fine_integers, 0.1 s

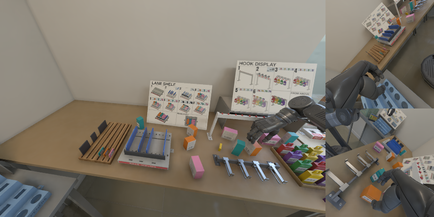R 302 -610 97, 0 0 -100, 28 96 0, 51, tips 15 14 124, 24 80 125, 6 80 125, -10 41 66, -21 39 60. L 303 398 208, 0 0 -100, -70 71 0, 16, tips 14 -31 124, 24 -62 125, 6 -62 125, -10 -40 66, -22 -39 60. Base. Head -18 31. Camera 105 -29 529, 79 -27 -56, -31 -95 2
30243,-60980,9728,4416,31068,37,5082,1506,1384,12413,2385,7979,12534,627,7953,12510,-979,4058,6568,-2132,3939,5966,30343,39845,20792,11902,-29048,66,1578,1450,-3149,12382,2391,-6235,12502,602,-6220,12496,-966,-4000,6574,-2152,-3881,5960,0,0,0,-3148,5337

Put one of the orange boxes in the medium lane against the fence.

30257,-60963,7628,4571,31033,41,5081,1525,1415,12387,2381,7975,12506,597,8011,12481,-989,3985,6632,-2093,3960,5945,30341,39836,20802,11902,-29049,65,1611,1454,-3155,12382,2394,-6237,12500,604,-6207,12463,-974,-3997,6504,-2135,-3883,5968,11,5,4,-3148,5337
